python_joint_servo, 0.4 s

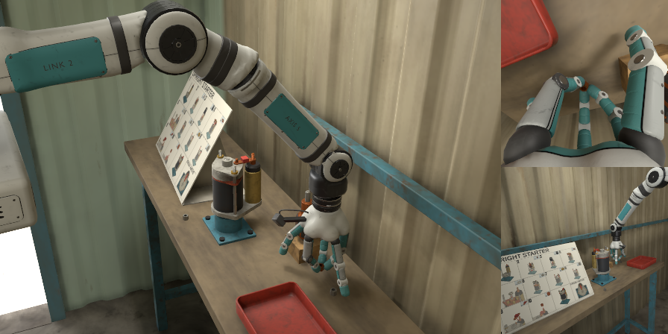R joints 7 75 62 0 43 -19, 711 -80 46, -1 0 -100, 98 21 -1, 8, tips 0 -13 146, 89 -29 145, 7 9 146, -7 10 147, -95 -31 143. Torso joints 898. Camera 132 -825 757, 42 78 -45, 88 -47 0
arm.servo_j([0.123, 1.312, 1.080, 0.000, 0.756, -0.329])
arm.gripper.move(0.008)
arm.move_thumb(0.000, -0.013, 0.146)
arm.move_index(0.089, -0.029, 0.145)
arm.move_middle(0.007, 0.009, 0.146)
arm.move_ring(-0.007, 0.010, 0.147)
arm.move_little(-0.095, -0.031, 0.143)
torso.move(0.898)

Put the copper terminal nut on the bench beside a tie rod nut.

arm.servo_j([0.124, 1.386, 1.022, 0.002, 0.733, -0.306])
arm.gripper.move(0.000)
arm.move_thumb(0.000, -0.012, 0.147)
arm.move_middle(0.007, 0.009, 0.147)
arm.move_ring(-0.007, 0.009, 0.147)
arm.move_little(-0.096, -0.031, 0.143)
